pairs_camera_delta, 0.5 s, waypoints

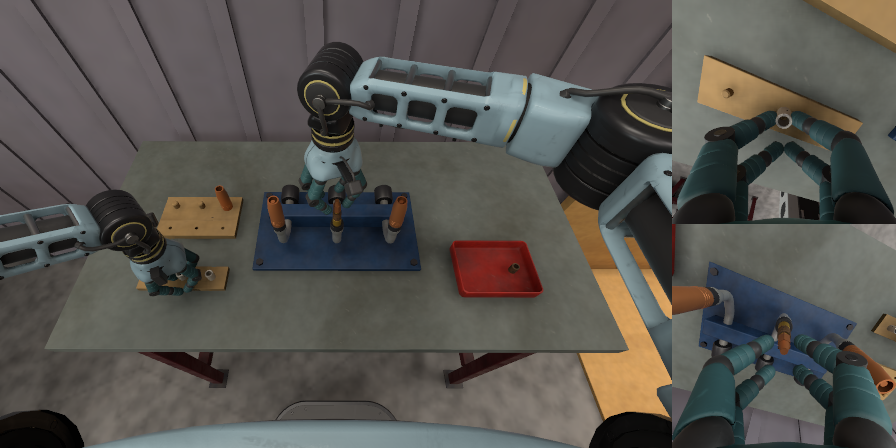R -5 -47 566, 0 55 84, -93 31 -21, 19, tips 18 -17 131, 19 18 131, -19 17 131, -19 -18 131. L -310 115 644, 0 55 84, 92 -32 21, 11, tips 19 13 130, 19 -14 130, -19 -8 129, -19 8 129. Base. Head 0 57. Camera 633, 0 -55 -84

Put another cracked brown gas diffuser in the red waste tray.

R: position x=+0 y=+0 z=+0 rotation rx=-0.1 ry=-0.2 rz=-0.4 grip=-11 thumb thumb_x=+0 thumb_y=+5 thumb_z=+0 index index_x=+0 index_y=-5 index_z=+0 middle middle_x=+0 middle_y=-5 middle_z=+0 ring ring_x=+0 ring_y=+4 ring_z=+0 | L: position x=+0 y=-7 z=-11 grip=-11 thumb thumb_x=+0 thumb_y=-5 thumb_z=-1 index index_x=-1 index_y=+7 index_z=-2 middle middle_x=+0 middle_y=+3 middle_z=-1 ring ring_x=+0 ring_y=-3 ring_z=-1 | base forward=+0 left=+0 turn_left=+0.0
